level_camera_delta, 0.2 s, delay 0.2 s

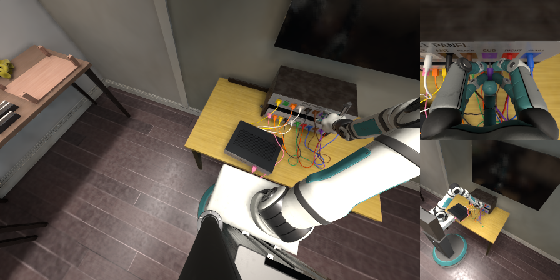R 652 680 441, 27 70 66, 33 58 -75, 20, tips 0 -22 146, 21 -7 147, 7 9 143, 12 -17 93, -12 -3 143. Base. Camera 1637, 0 91 42, 100 0 0

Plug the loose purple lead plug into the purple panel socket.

R505501514499500501485t500500501i500501501m490493493r500500501l511505492 B500500500
